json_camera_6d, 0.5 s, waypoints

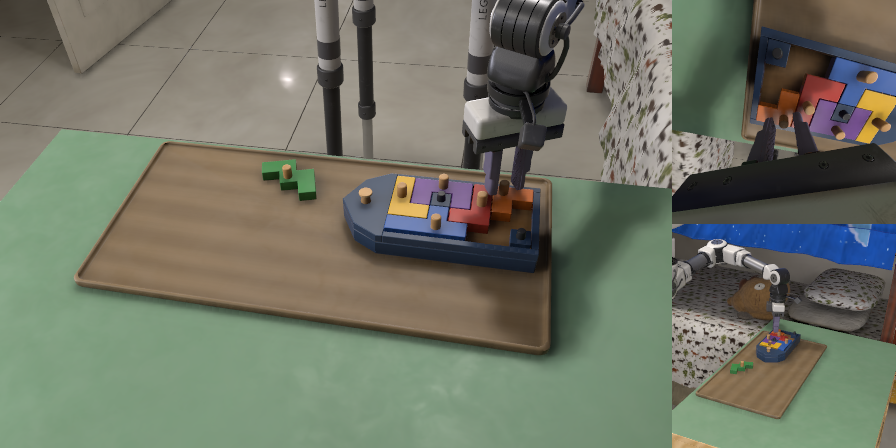R 219 -56 878, 6 72 69, -97 20 -12, 26. Camera 654, -6 -71 -70
{"arm": {"position": [0.219, -0.056, 0.878], "rotation": [0.226, 0.663, -0.713, -0.972, 0.201, -0.121], "gripper": 0.026}}

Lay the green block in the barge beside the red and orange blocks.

{"arm": {"position": [0.178, -0.075, 0.873], "rotation": [0.224, 0.670, -0.708, -0.972, 0.203, -0.115], "gripper": 0.030}}
